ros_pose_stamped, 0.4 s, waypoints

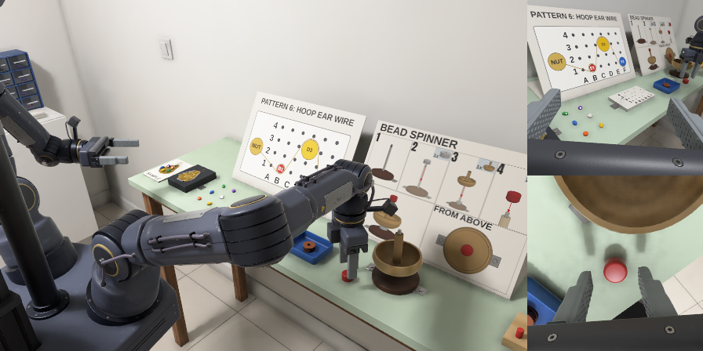R 351 -550 42, 0 0 -100, -79 -62 0, 46. L 379 110 202, 50 -86 -7, -87 -50 2, 110. Camera -409 -814 696, 75 46 -46, 49 -87 -7
right_pose: {position: {x: 0.3512, y: -0.5502, z: 0.0417}, orientation: {x: 0.899, y: -0.438, z: -0.001, w: 0.001}}
right_gripper: {position: 0.0465}
left_pose: {position: {x: 0.3789, y: 0.1099, z: 0.2016}, orientation: {x: 0.638, y: -0.359, z: 0.586, w: 0.347}}
left_gripper: {position: 0.1100}

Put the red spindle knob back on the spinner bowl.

right_pose: {position: {x: 0.3505, y: -0.5506, z: 0.0149}, orientation: {x: 0.899, y: -0.438, z: -0.001, w: 0.001}}
left_pose: {position: {x: 0.3788, y: 0.1099, z: 0.2016}, orientation: {x: 0.638, y: -0.359, z: 0.587, w: 0.347}}
